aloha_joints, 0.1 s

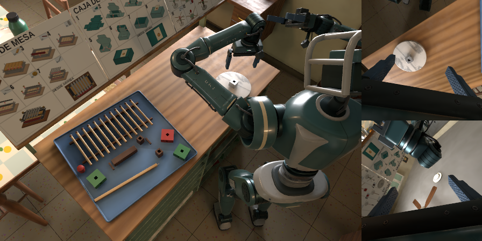R joints 98 41 -86 106 24 24 -62, 435 51 1306, 0 98 22, -77 -14 62, 110. L joints 106 45 -83 114 -72 102 -108, 383 164 1112, 0 0 -100, 0 100 0, 110. Torso joints 410. Base. Camera -382 544 1916, 53 -10 -84, -11 -99 4
[1.855, 0.790, -1.450, 1.991, -1.251, 1.777, -1.893, 1.00, 1.715, 0.708, -1.508, 1.845, 0.418, 0.427, -1.076, 1.00, 0.410, 0.000, 0.000, 0.000]

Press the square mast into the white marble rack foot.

[1.856, 0.789, -1.450, 1.991, -1.250, 1.778, -1.893, 1.00, 1.600, 0.717, -1.424, 1.841, 0.666, 0.138, -0.901, 1.00, 0.410, 0.000, 0.000, 0.000]
